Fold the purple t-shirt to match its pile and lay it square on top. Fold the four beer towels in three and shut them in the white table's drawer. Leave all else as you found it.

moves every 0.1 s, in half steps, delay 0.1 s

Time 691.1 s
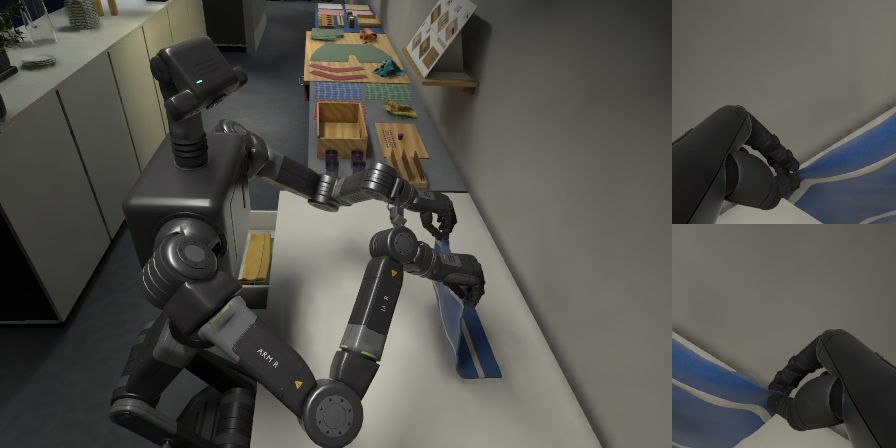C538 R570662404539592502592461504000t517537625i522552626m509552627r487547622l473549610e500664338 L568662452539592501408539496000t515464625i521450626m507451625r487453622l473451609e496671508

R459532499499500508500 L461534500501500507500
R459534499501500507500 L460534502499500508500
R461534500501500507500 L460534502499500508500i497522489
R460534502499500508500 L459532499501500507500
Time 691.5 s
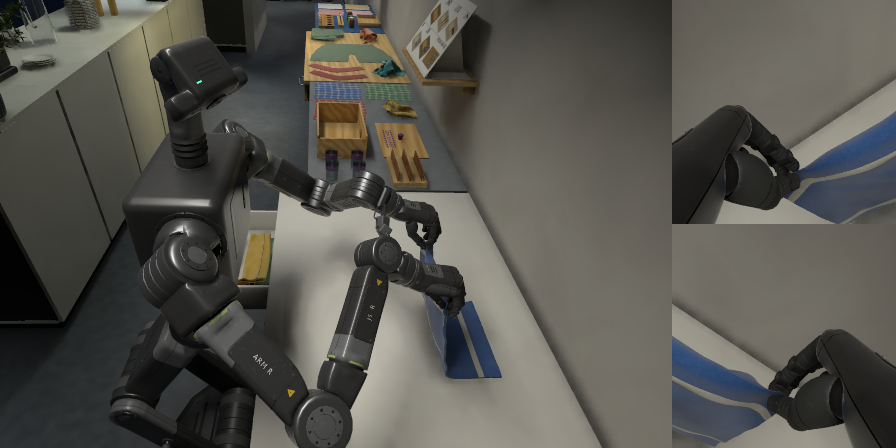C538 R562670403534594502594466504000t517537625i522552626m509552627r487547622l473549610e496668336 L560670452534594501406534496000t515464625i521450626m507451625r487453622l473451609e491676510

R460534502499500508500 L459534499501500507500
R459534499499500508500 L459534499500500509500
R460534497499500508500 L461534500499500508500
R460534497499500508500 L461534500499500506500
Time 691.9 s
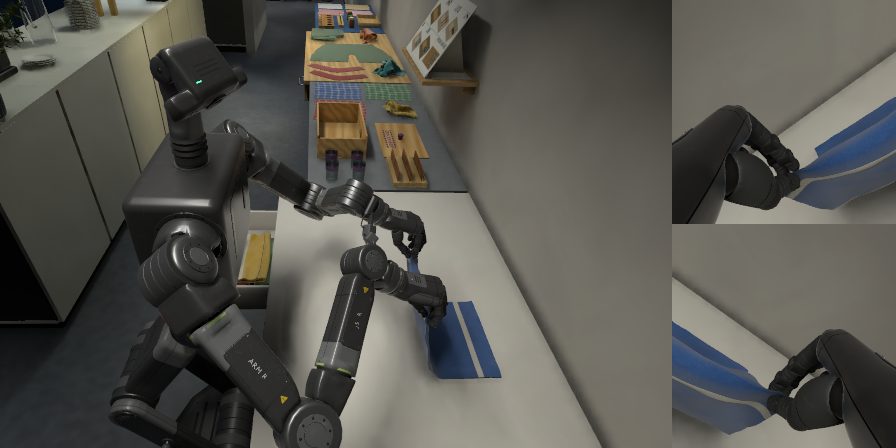C538 R553678403529596501596471504000t517537625i522552626m509552627r487547622l473549610e492672334 L551677452529596501404529496000t515464625i522449626m507450625r487453622l473451609e486680511

R461534500501500507500 L459536499501500507500
R460534502501500507500e477510488 L459534499500500509500e476512509
R459536499499500508500 L459534499500500509500e475512511
R461534498499500508500 L461534500499500508500e474514508
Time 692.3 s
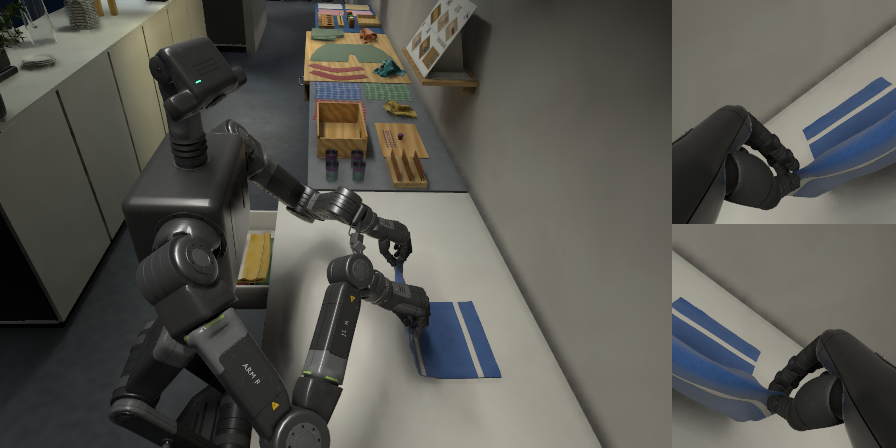C538 R545685403524597501597476504000t517537625i522552626m509552627r487547622l473549610e487675332 L543685452524597501403524496000t515464625i522449626m507450625r487453622l473451609e481684512

R461534500500500509500 L461536498499500508500e473516507
R465530500499500506500 L467530500499500506500e478514505
R471524500499500506500 L471524500502500505500e480510504
R478520499 L478518499500500504500e486508502
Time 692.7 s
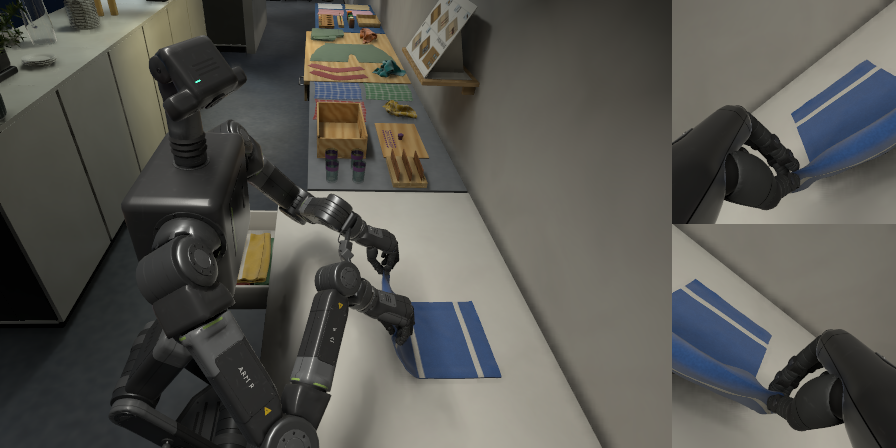C538 R538692403519598501598481504000t517537625i522552626m509552627r487547622l473549610e482677330 L536692451519598501402519496000t515464625i522449626m507450625r487453622l473451609e475687514

R485512500 L485512500
R491506500499500502500 L491506500499500502500
hold
hold
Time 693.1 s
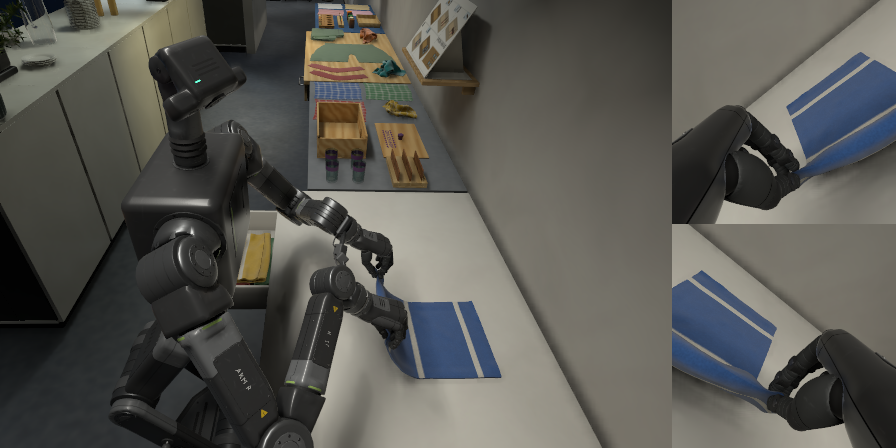C538 R535695402517599500598483504000t517537625i522552626m509552627r487547622l473549610e480678330 L533695451517598500402517496000t515464625i522449626m507450625r487453622l473451609e473688515

hold
hold
hold
L502500501
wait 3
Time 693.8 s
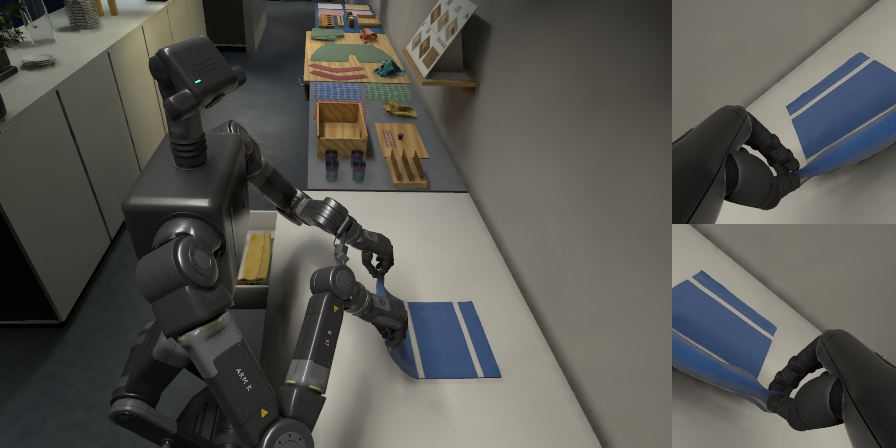C538 R535695402517599500598483504000t517537625i522552626m509552627r487547622l473549610e480678330 L533695451517598500402517496000t515464625i522449626m507450625r487453622l473451609e473688515

R499504502 L497502501
R499510502 L497508501
R499516502 L497516501
R498518504 L497520501
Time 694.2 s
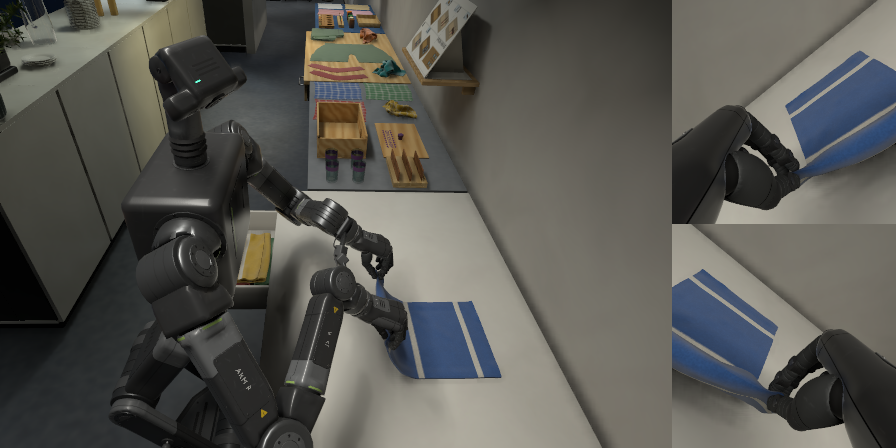C538 R535696403517599500598483504000t517537625i522552626m509552627r487547622l473549610e480679330 L533696451517599500402517496000t515464625i522449626m507450625r487453622l473451609e472689515

R498524504503500499500 L497524503
R498528504 L498526504502500501500
R501528503 L501526503
R503524503 L504524502
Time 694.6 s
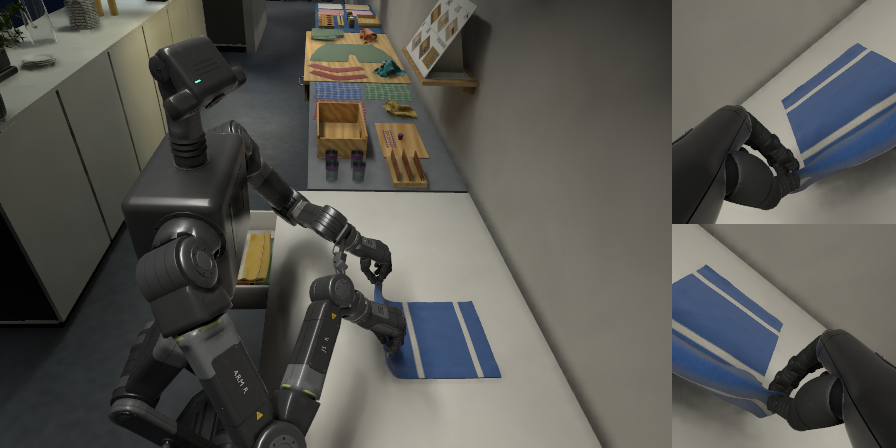C538 R535702403517598501598483504000t517537625i522552626m509552627r487547622l473549610e477680329 L533702452517599501402517496000t515464625i522449626m507450625r487453622l473451609e469690516

R512522503499500497500 L512524503499500497500
R521520503 L519522502
R527518503 L525520503
R528516502501500498500 L528516502501500498500
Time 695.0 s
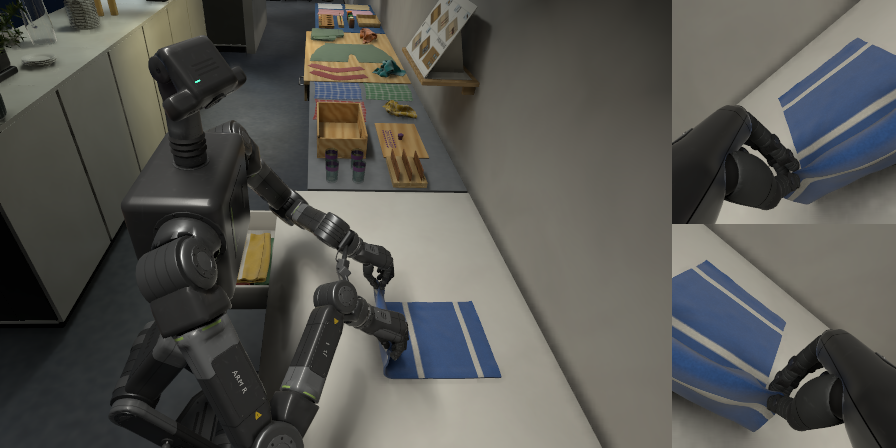C538 R538707404519598501598481504000t517537625i522552626m509552627r487547622l473549610e476682330 L535707452518598501402518496000t515464625i522449626m507450625r487453622l473451609e467690517

R528516502502500496500 L528514502500500496500
R526514501 L528514502
R525512503499500497500 L527512503499500497500e507494503
R527510503500500496500 L527512503500500496500e510494502
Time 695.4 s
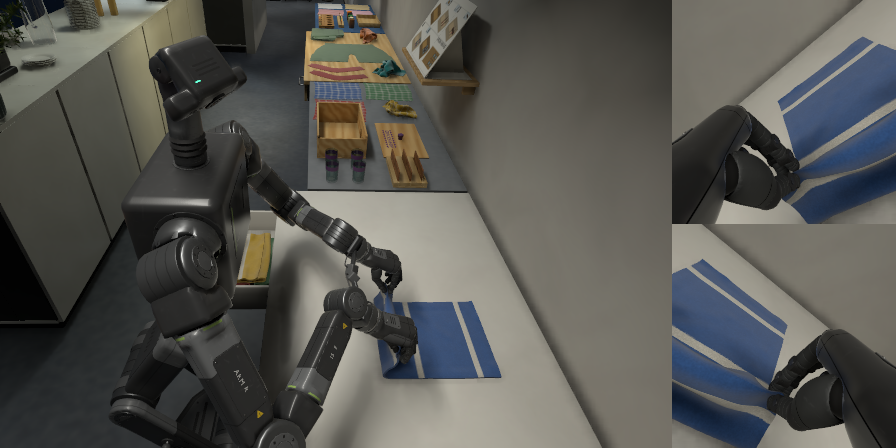C538 R544710404520598501598480504000t517537625i522552626m509552627r487547622l473549610e476682331 L542710452520598501402520496000t515464625i522449626m507450625r487453622l473451609e468690516

R527512503 L527512503
R528512502e510496502 L528512502
R528512502501500498500 L526510501501500498500
R528512502 L526512501
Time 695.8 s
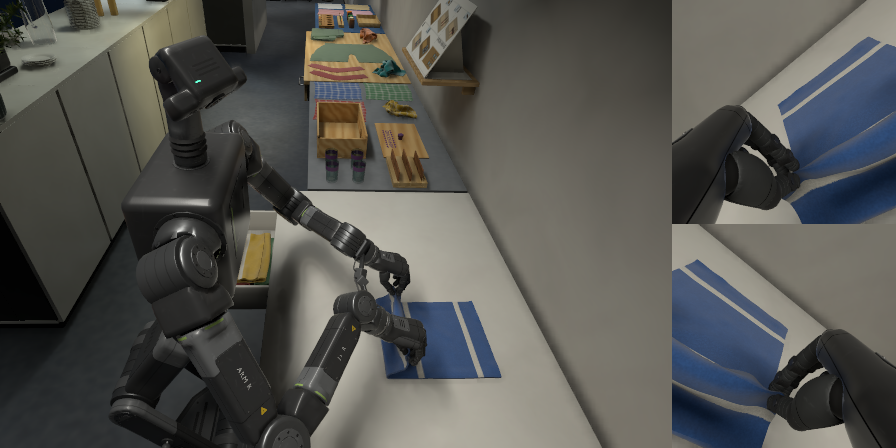C538 R550713405522598501598478504000t517537625i522552626m509552627r487547622l473549610e478682333 L548713453521598501402521496000t515464625i522449626m507450625r487453622l473451609e470689516

R526514501 L525516503
R526514501 L525516503
R523516502 L525516503
R523518502 L524516500
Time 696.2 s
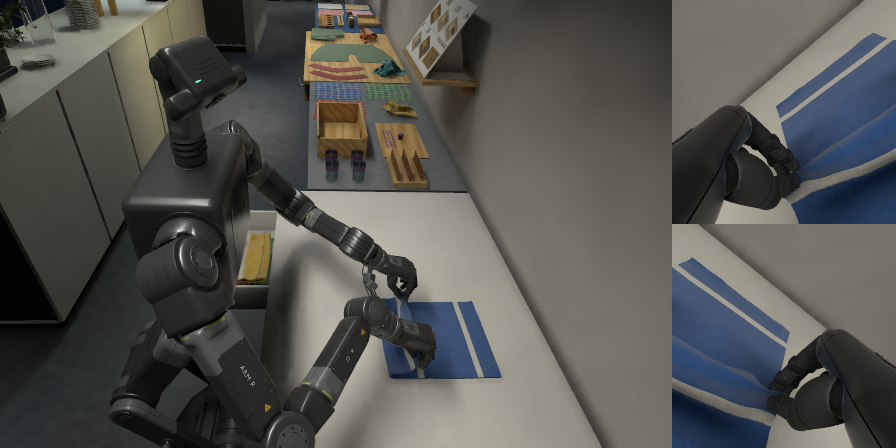C538 R556717405522598502597478504000t517537625i522552626m509552627r487547622l473549610e480682335 L553717453522598502402522496000t515464625i522449626m507450625r487453622l473451609e472689515

R522518501 L522518501
R520520500 L519520502
R515518500 L514520502
R511516500 L511516500
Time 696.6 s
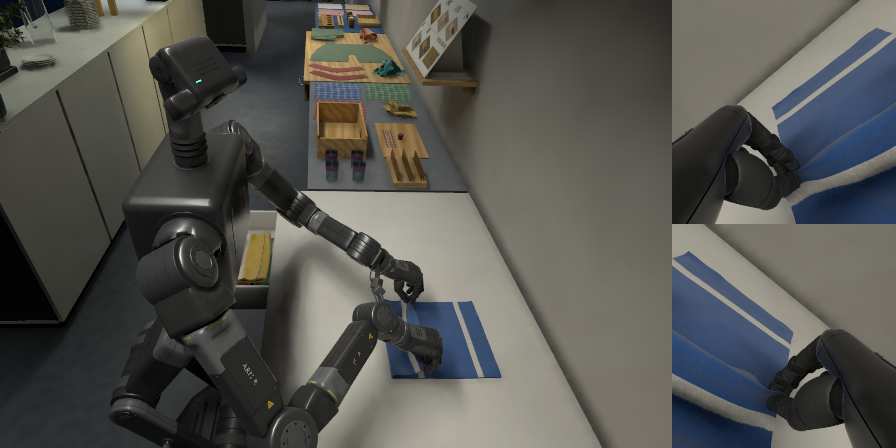C538 R561721405522598502597478504000t517537625i522552626m509552627r487547622l473549610e481682337 L558721454522598502402522496000t515464625i522449626m507450625r487453622l473451609e473689513

R506512501499500502500 L504512500499500502500
R502508501 L502508501
R500504500 L502504501
R499500502 L500500500
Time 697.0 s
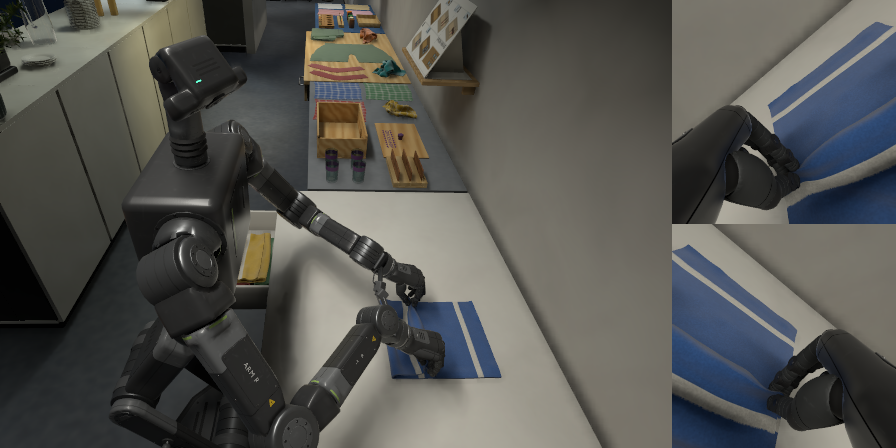C538 R562724405521598501598479504000t517537625i522552626m509552627r487547622l473549610e482683338 L559724454521598501402521496000t515464625i522449626m507450625r487453622l473451609e473689512

hold
hold
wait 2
Rt503536482i497480491m496487493 Lt504464483m498509495
Rt501525489i498489495m496494496r499507501l499505500 Lt503475489i498512494m498502497r499493501l498494501
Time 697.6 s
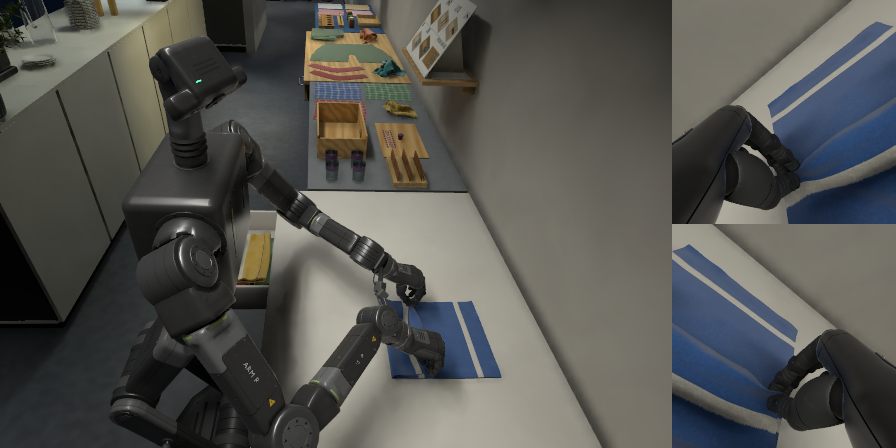C538 R562724405521598501598479504000t517537625i522552626m508552627r487547622l473549610e482683338 L560724453521598501402521496000t515464625i522449626m507450625r487453622l473451609e473689512

Rt499502497i499507499m498512500r499521502l498518501 Lt501497497i500491500m498489500r499484501l498486502
Rt499485499i499517500m501518500r500521500l499525500 Lt501513500i500481500m500484500r499477500l499479501
Rt499480500i500519499m501522500r500520500l501519500 Lt501518500i500481500m500480500r500484500l501480499
Rt499481501i500516499r501510498l501509499 Li500483499m500485500r501492499
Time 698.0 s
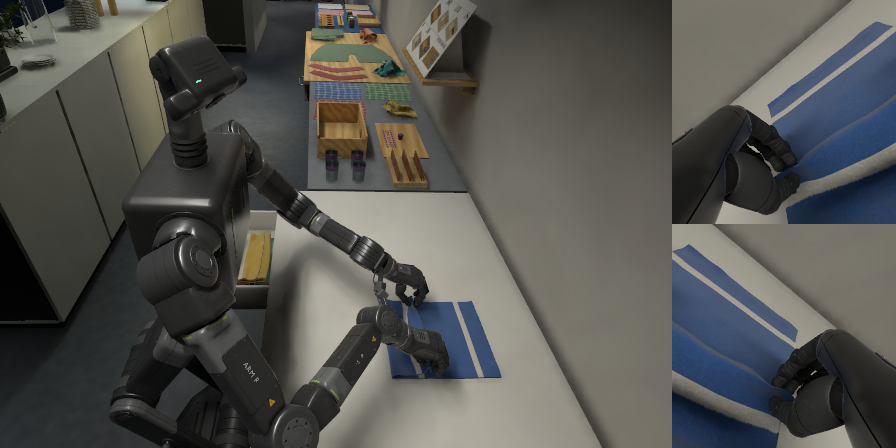C538 R562724405521598501598479504016t515532623i521563626m504563626r487566623l471569610e482683338 L560724453521598501402521496016t515468624i521437626m504438625r486435622l471434611e473689512

Rt500492501i500507500l501504499 Lt500507500i500493499m500492500r501494499l501493499
Rt500499500i500501500m500502500 Li500498500
hold
Rt500501500
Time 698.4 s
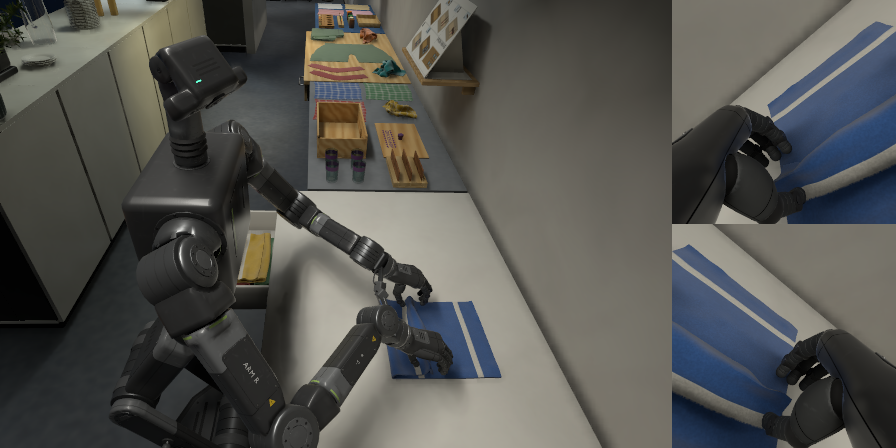C538 R562724405521598501598479504039t515520624i521574625m504574625r487573621l472575609e482683338 L560724454521598501402521496038t515480624i521426625m504427625r487427621l472424609e473689512

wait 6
R504498500499500502500 L504498500499500502500
R512498499 L513498501
R521496498499500502500 L521496503499502502500
R525496498500500504500 L527496503498502504500
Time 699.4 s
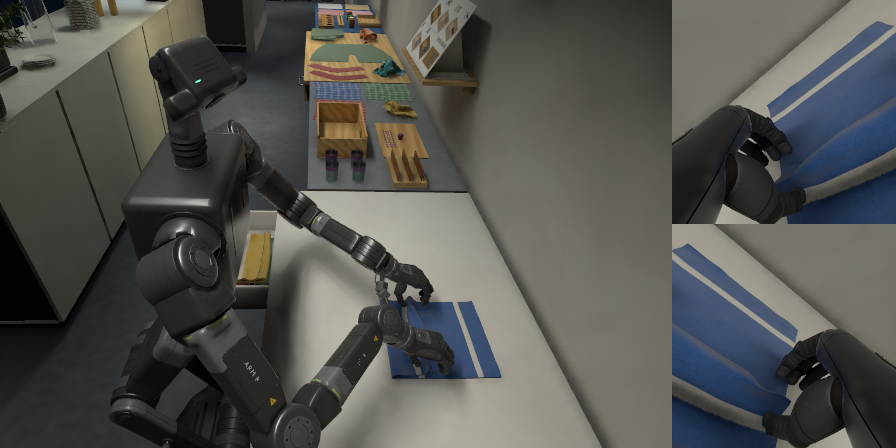C538 R563724405521598501598479504038t515520624i521573625m504574625r488573621l472576609e482683339 L561724454520598501402520495038t515480624i521427626m504427625r487426621l472424609e474689511

R534494498499500506500e528484510 L538494504500500504500
R542494499499500506500e535480516 L542494504499500506500
R546492501499500506500 L545492503499500506500
R545490503499500506500 L547490503499500506500
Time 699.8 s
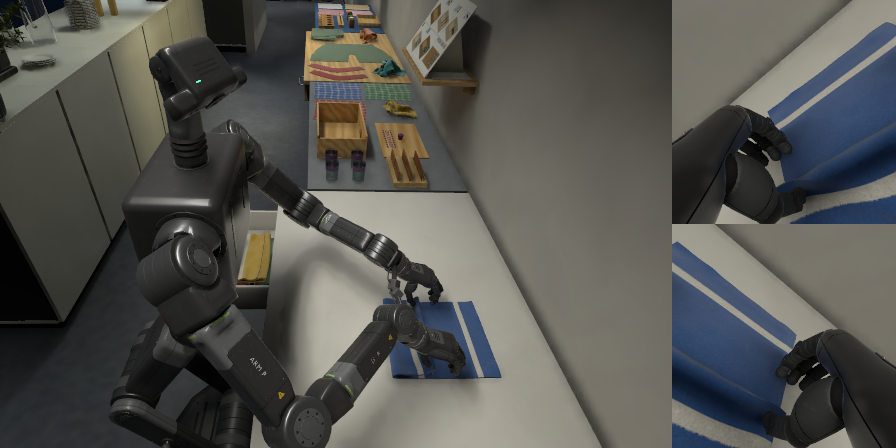C538 R570723405517599501599483504038t515520624i521573625m504574625r488573621l472576609e488680341 L568723454517599501401517496038t515480624i521427626m504427625r487426621l472424609e480686509

R545486503499500508500 L545488503501500507500e540474483
R545486503500500509500 L544486500500500509500
R546486501501500507500 L545486503499500506500
R543486502500500504500 L545484503499500506500
